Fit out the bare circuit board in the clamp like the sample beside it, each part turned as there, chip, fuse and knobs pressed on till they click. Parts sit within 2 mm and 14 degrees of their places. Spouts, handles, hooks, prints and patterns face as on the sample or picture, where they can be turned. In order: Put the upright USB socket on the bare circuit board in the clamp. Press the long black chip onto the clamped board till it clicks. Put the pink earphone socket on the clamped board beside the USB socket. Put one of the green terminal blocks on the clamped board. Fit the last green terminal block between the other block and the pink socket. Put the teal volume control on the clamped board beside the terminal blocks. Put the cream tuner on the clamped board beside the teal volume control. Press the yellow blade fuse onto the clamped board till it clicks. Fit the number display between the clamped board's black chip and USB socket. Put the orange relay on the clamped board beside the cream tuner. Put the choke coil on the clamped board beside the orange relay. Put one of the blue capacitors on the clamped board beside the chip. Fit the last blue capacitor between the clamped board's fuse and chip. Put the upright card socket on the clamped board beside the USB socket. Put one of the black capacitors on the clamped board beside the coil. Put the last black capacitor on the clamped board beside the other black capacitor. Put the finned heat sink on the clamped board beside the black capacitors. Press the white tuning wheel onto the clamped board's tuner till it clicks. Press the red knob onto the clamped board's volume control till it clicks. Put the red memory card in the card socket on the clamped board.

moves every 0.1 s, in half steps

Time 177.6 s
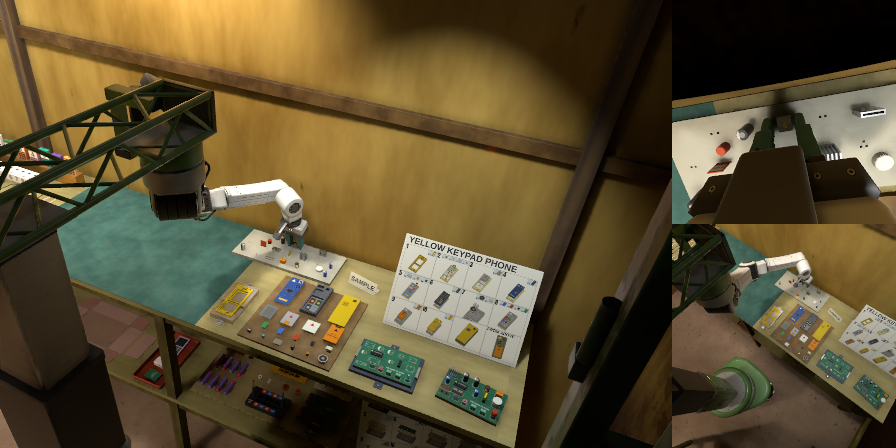C535 R483806650510597524592501461032e407728597

R500498500500500500500
R500498500
hold
hold
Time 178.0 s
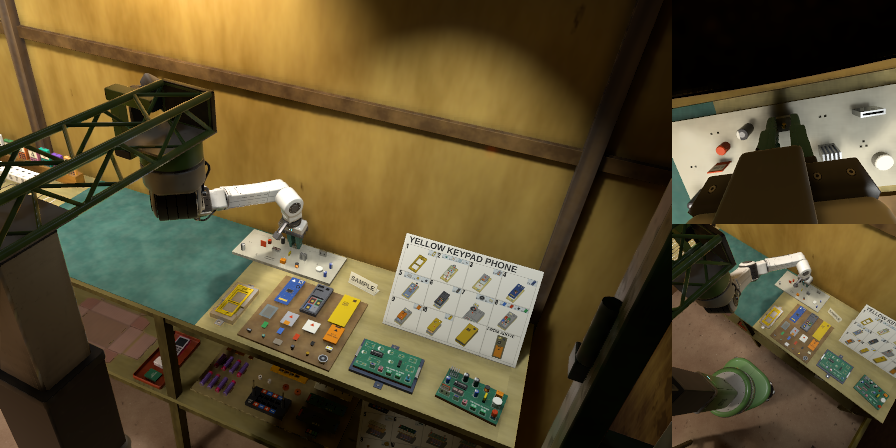C535 R483805650510597524592500461019e407728597

hold
R500500500500500500494
hold
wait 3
R500478500
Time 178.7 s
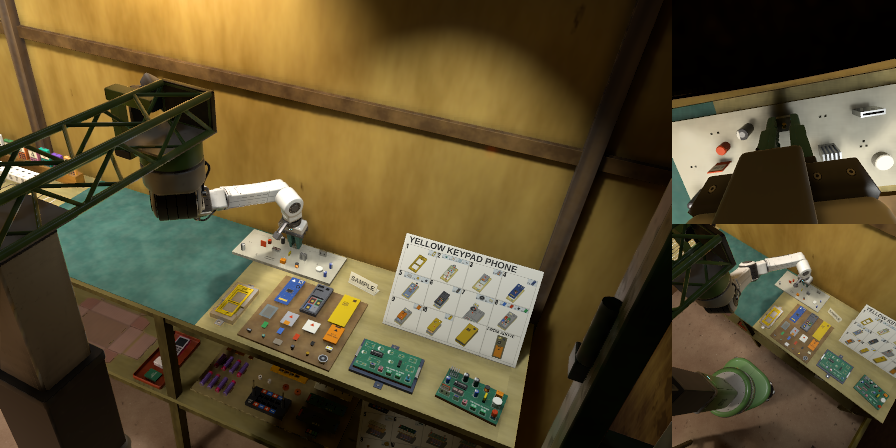C535 R483805650510597524592500461019e407728597

R502454496
R510432479e483476513
R522428454e485476513
R534448427e495490506
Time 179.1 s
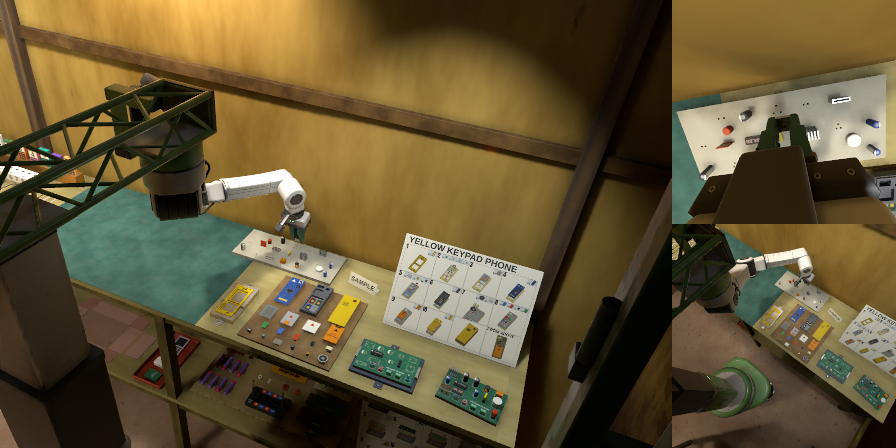C535 R486792644510596524592500461019e404724599

R544474407e508506497
R551492398e521516492
R551498396e527518492
R549500398e533520491
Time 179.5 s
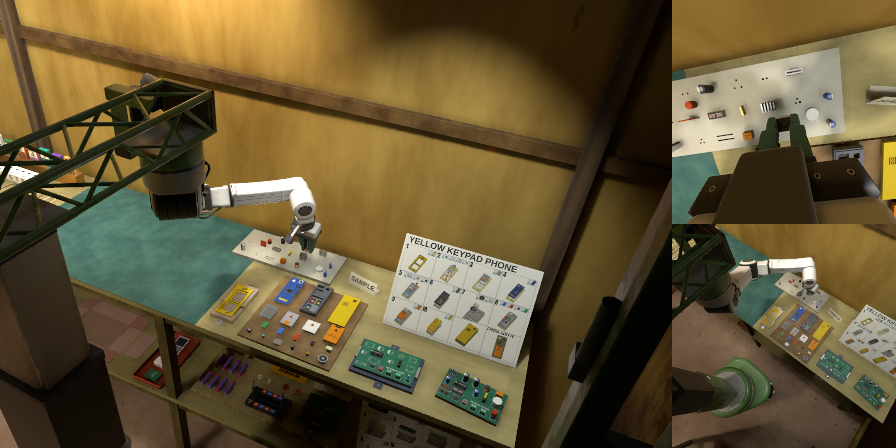C535 R496790623510597524592500461019e407727598

R549500398e537520489
R551500398e545520488
R551500396e549520488
R551500396e553520487
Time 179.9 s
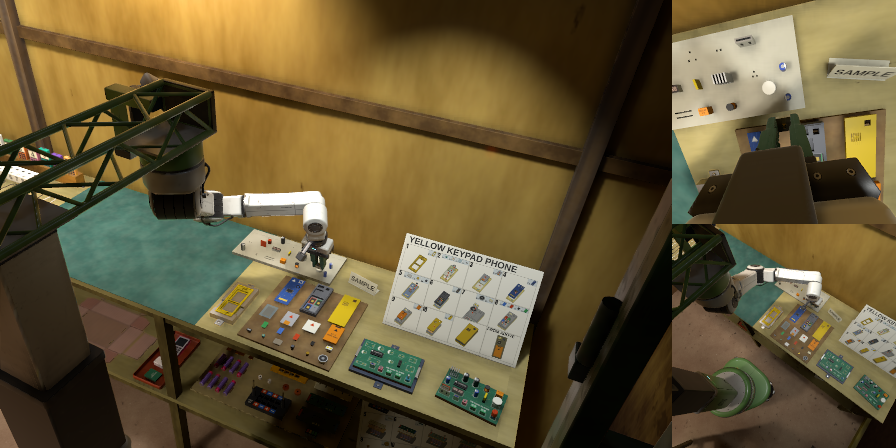C535 R507790601510597524592500461019e417731596

R549498398e558518483
R549500398e562518479
R551500398e566516478
R551500396500502498500e571516474
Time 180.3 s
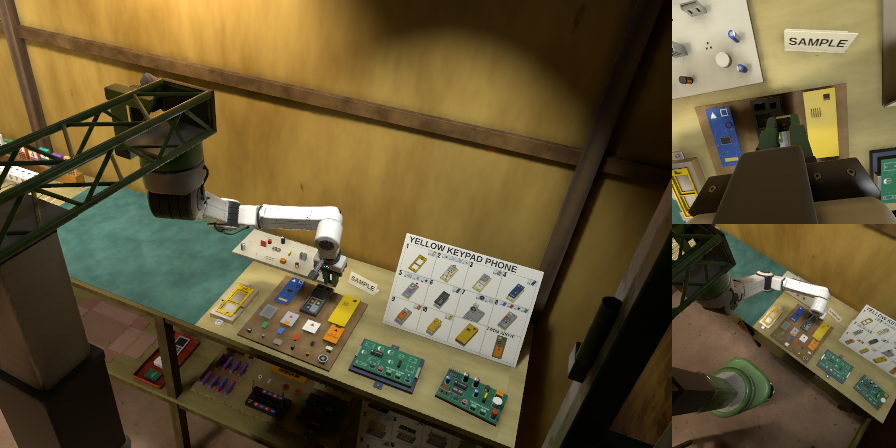C535 R517790580510597524592500461019e430735591

R549498396
R549498398
R551500398500500500500
R553500398e584504457
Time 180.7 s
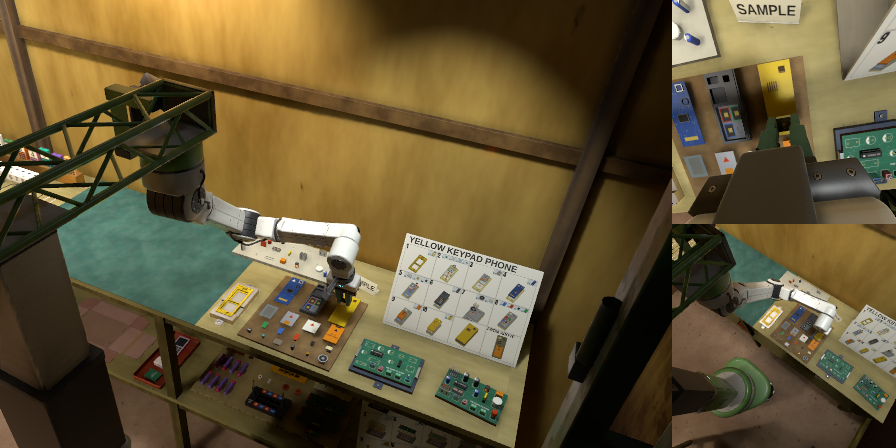C535 R528790558510597524592500461019e446738584

R555500400e586498453
R562498407e587492449
R570500410e589488441
R577500416e590482437
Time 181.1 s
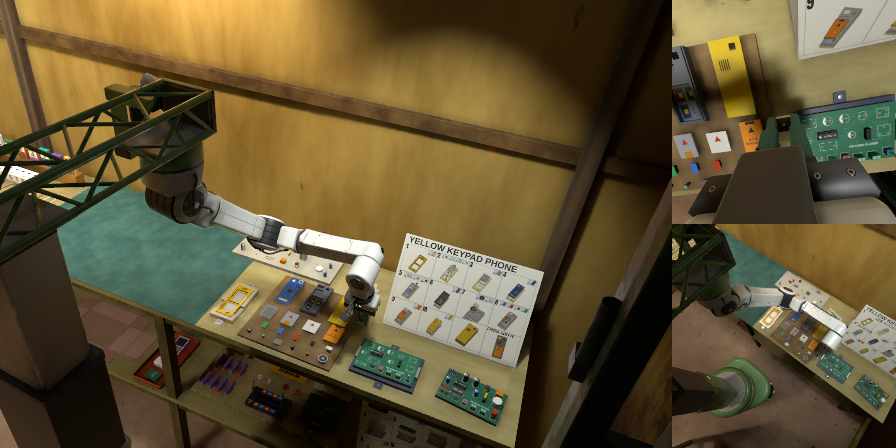C535 R541790538510597524592500461019e464736573

R583498421e588476433
R585498425e586470429
R587500425e583464423
R587500427
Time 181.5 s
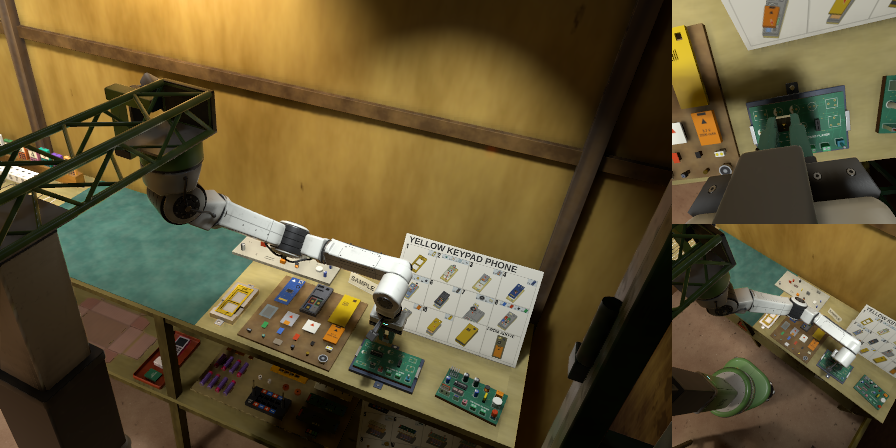C535 R559790522510597524592501461019e482730558

R585502427
R576520434
R565536447
R539544471
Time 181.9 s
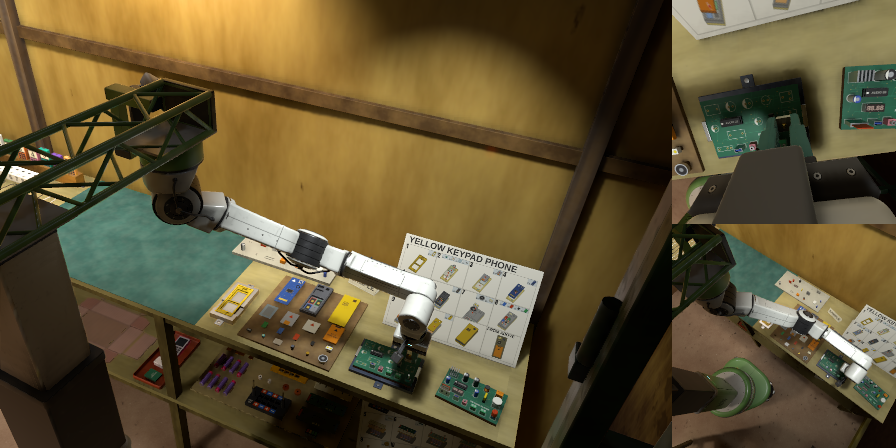C535 R573796509510597524592501461019e495722537

R517540491
R504530502
R502516502
hold
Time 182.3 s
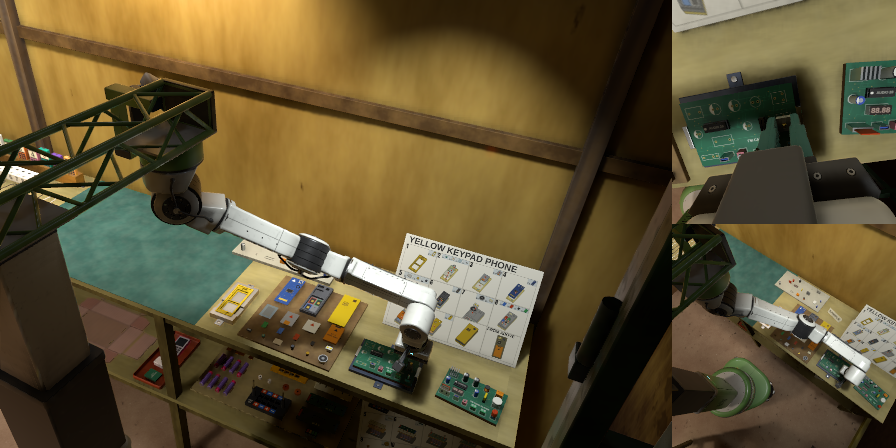C535 R574801508511596524592500460019e496722532

R500500502502500500500
R500500502
hold
hold
hold
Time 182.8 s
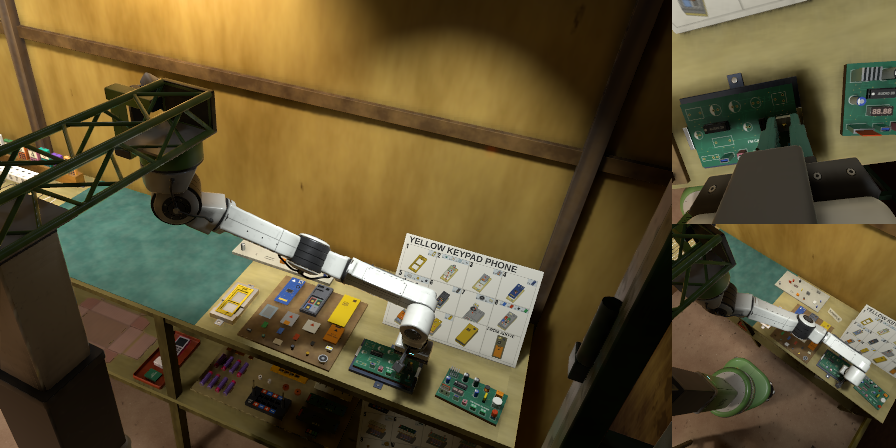C535 R574801509510596525592500461019e497722531

R500502500498500500500
R500504500496500502500
R500508502
R500508500
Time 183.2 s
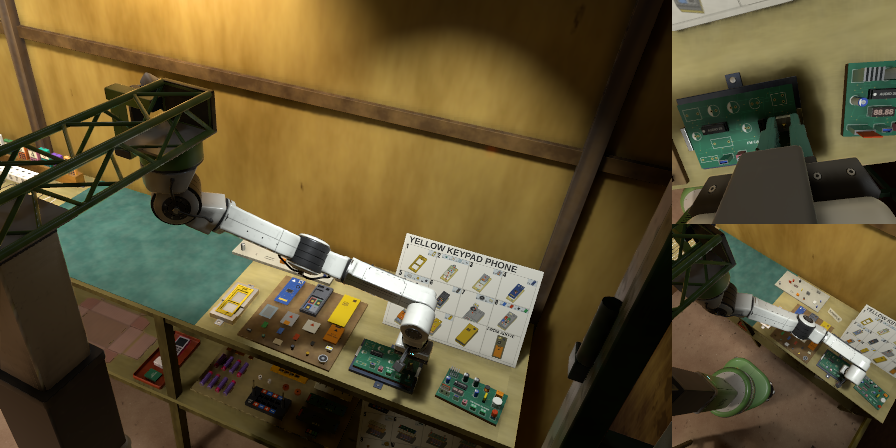C535 R574802509510597523592500461019e497722531

R500506500
hold
R500500500
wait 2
R500500500500500500510
R500500500500500500504
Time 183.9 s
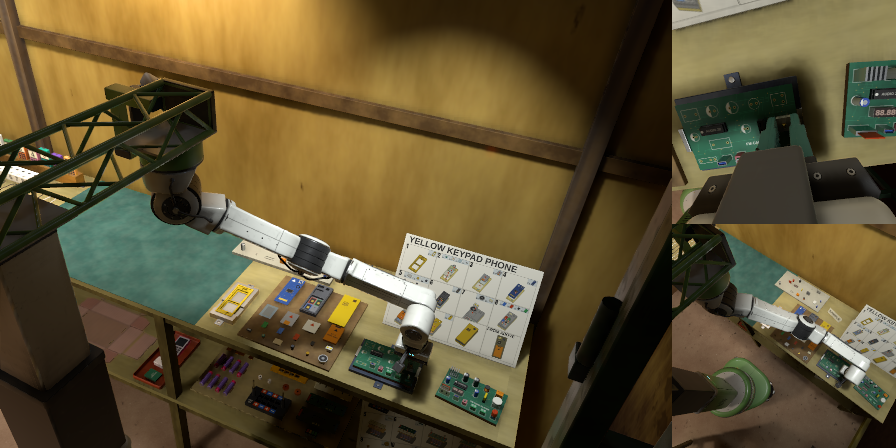C535 R574803509510597523592500461019e497722530

hold
hold
hold
hold
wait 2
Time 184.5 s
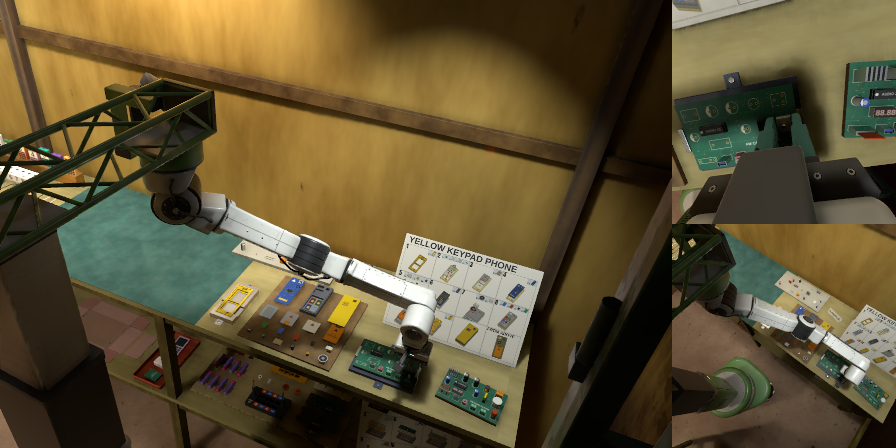C535 R574803509510597523592500460023e497722530

R498478500
R496458504500500500494
R478450520e485508561
R452456540e466522587
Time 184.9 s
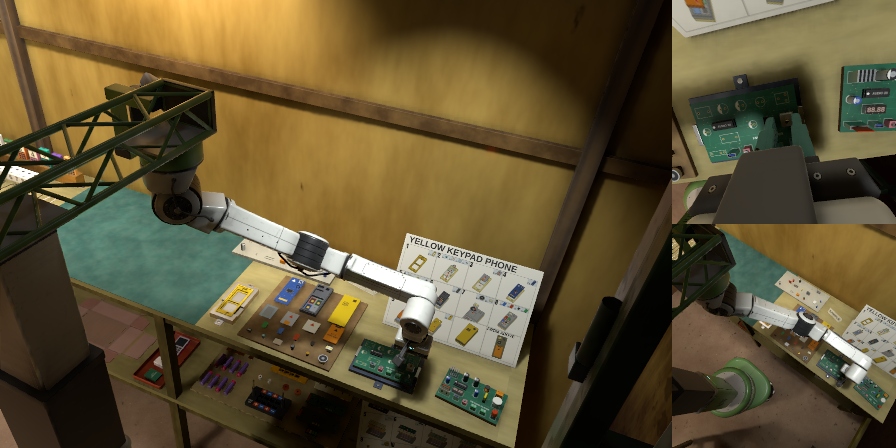C535 R573797509510597523592500460023e495723537

R429472560498498502500
R416488569
R411498575498498502500
R411500575498498502500e417540583
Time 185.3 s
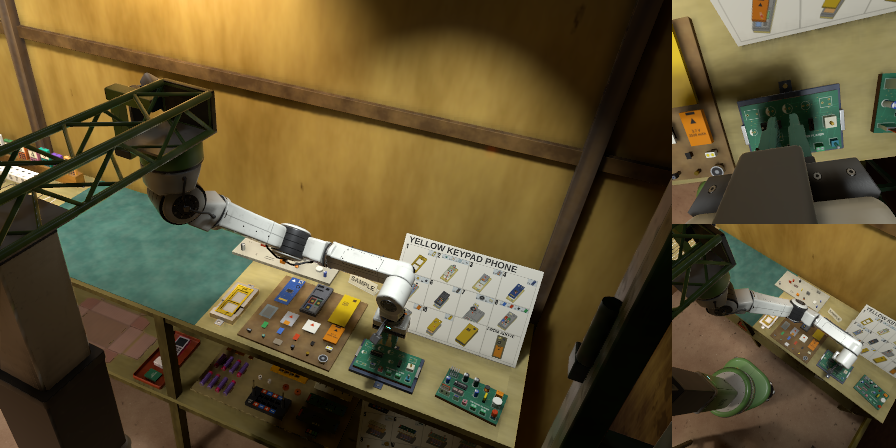C535 R556792524510597522592499461017e481732557

R411500575498496502500e415534575
R413502577e412530567
R417502581498498504500e408526560
R420502585498498504500e409520554
